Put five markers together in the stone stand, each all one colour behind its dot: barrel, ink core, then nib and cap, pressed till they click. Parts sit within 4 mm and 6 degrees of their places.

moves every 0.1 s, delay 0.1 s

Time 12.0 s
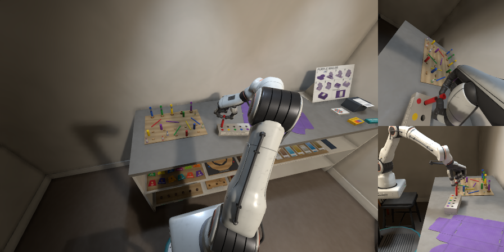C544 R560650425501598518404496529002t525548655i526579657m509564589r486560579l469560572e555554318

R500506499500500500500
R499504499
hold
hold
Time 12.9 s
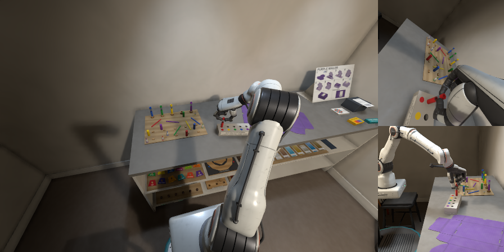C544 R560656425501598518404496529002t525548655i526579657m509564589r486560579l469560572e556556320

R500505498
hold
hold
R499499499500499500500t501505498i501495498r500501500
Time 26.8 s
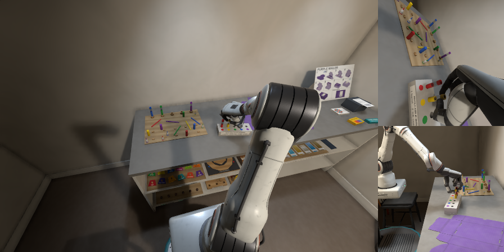C544 R572659426521593529430493571005t524546654i526581657m509564589r485561579l468560572e551546306

Rt500495500i499507499m500499502r500499502l500499502
Rt500493500i499511500m500499508
R500495499t500499500i499505500m500497511r500497509l501497507
R500485499t500497500i499506500m500498511r500498506l502496506
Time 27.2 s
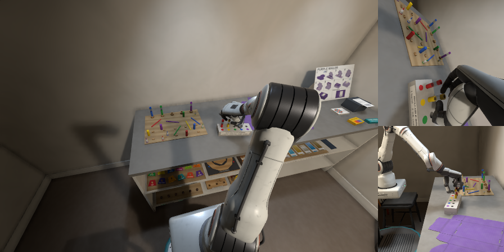C544 R572659426520593529430493571014t524540654i525589656m509563594r485560581l468559574e551546306

R496474501t500497500i499505500m499500508r501497506l502498507
R483470505t499497500r501498505l500500504
R469473509499500500500t500499500m500501503l500501504
R458485514r500500503l500500503
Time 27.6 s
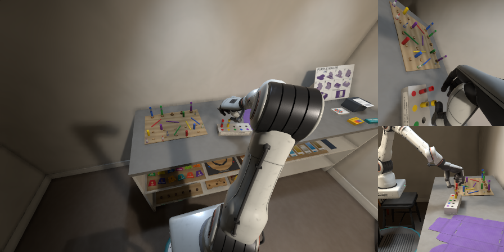C544 R567649427520593529430493571019t524538654i524595656m509562604r486556590l469556582e548544303

R451496516m500500501r499501502
R448501517499500499500r499501502
R447500517l501500501
R448500517
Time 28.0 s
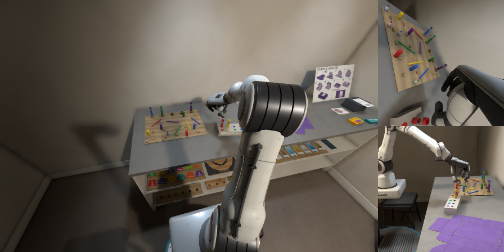C544 R546647435522594527430495571019t524538654i524595656m509562605r486557593l469556584e542543304

R449500517501500500500r500500501
R448499517500500500500
R448499516500500500500
R448499517
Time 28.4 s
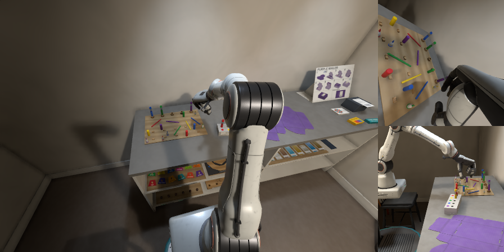C544 R524647442522594526430497572019t524538654i524595656m509562605r486557594l470556585e535546309

R448500517500500500500
R448500518500500499500
R449499517
R449499516501500500500
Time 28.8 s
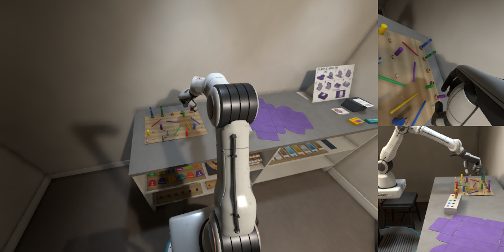C544 R502648450524594525431499572019t524538654i524595656m509562605r486557594l470556585e528550316

R449500517
R448500517500500500500
R449500517
R448500517
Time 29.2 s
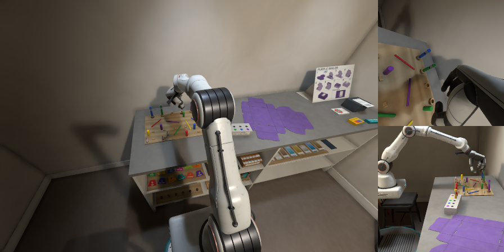C544 R479648458525594524431500572019t524538654i524595656m509562605r486557594l470556585e519558324

R450500517501500500500
R450500518500500500500
R454502516
R468508511
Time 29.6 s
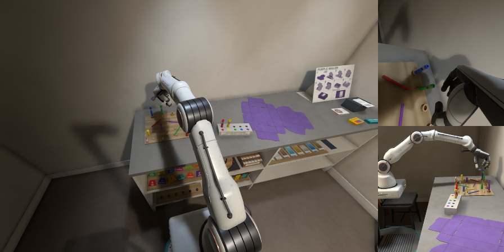C544 R457648465526594522431502573019t524538654i524595656m509562605r486557594l470556585e508571334

R482511506
R494508503
R499502501
hold
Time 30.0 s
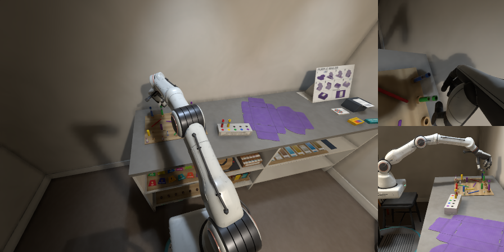C544 R450652468525594523431501573019t524538654i524595656m509562605r486557594l470556585e502581338

hold
hold
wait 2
R502499499
hold
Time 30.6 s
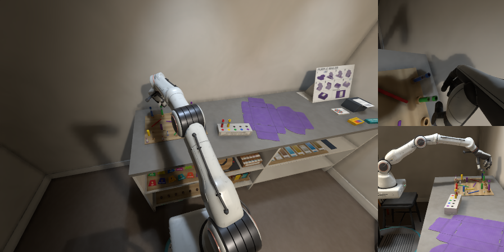C544 R450652468525594523431500572019t524538654i524595656m509562605r486557594l470556585e502581338

R502498500
hold
R502499499
hold
